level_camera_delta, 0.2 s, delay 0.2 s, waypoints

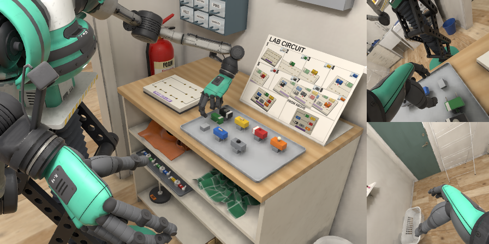R -50 342 337, 76 51 41, 34 23 -91, 96, tips 15 -12 123, 21 106 124, 4 106 125, -13 107 122, -28 104 102. L 88 673 1087, 0 100 0, 76 0 65, 62, tips 15 -8 124, 24 -85 126, 6 -86 125, -10 -40 66, -21 -39 60. Base. Camera 766, -1 56 83, 100 2 0

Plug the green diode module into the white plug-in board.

R500500500500500500500 L505501520498445498522t500511500i500489500m500489500r500500500l501500500 B500500499
